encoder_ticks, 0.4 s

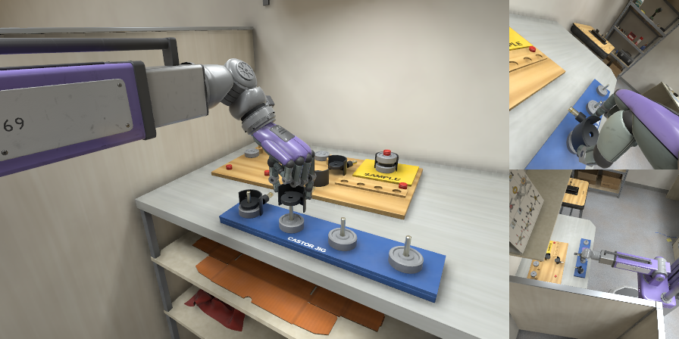R joints 4 88 83 -36 -85 88, 632 -152 99, 3 1 -100, 0 -100 -1, 28, tips 15 11 123, 15 76 123, 7 32 70, -8 29 65, -17 31 57. Torso joints 598. Base. Camera 167 -401 365, 74 55 -39, 57 -82 -7
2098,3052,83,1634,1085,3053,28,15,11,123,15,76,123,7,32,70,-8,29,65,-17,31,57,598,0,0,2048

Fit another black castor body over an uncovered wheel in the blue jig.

2099,3043,83,1634,1092,3057,13,16,36,117,18,48,117,7,32,70,-8,28,64,-16,31,58,598,0,0,2048
